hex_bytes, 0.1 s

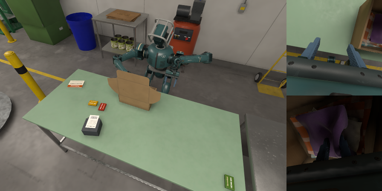R -69 978 913, 24 96 -12, -90 26 34, 24. L 250 838 905, -13 93 -35, -93 0 36, 70. Base. Camera 1857, 2 74 68, 100 -2 0

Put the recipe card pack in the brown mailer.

80080080080080080098B8008008008008008005D6800800800
